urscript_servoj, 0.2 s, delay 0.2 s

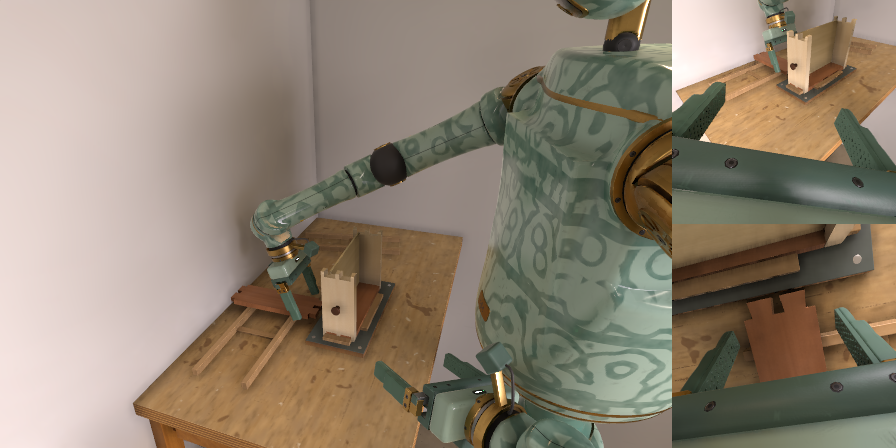R joints 61 25 -76 48 114 -105 69, 478 -244 888, -33 9 -94, 25 97 1, 96. L joints -36 49 -16 135 114 -17 80, 254 120 1043, 54 -82 -18, -83 -49 -26, 110. Torso joints 459. Base. Camera 315 593 1477, 9 -90 -42, -100 -9 -2
servoj([1.0562, 0.4306, -1.3241, 0.8416, 1.9863, -1.8375, 1.1979]) # right
rq_move(32) # right
servoj([-0.6197, 0.8514, -0.2864, 2.3575, 1.9893, -0.2884, 1.3923]) # left
rq_move(0) # left
set_torso([0.459])
set_base([0.000, 0.000, 0.0000])

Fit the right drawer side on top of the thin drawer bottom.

servoj([1.0408, 0.3999, -1.3197, 0.7790, 1.9555, -1.8032, 1.1478]) # right
servoj([-0.6197, 0.8508, -0.2860, 2.3570, 1.9904, -0.2895, 1.3918]) # left
set_base([0.000, 0.000, -0.0001])
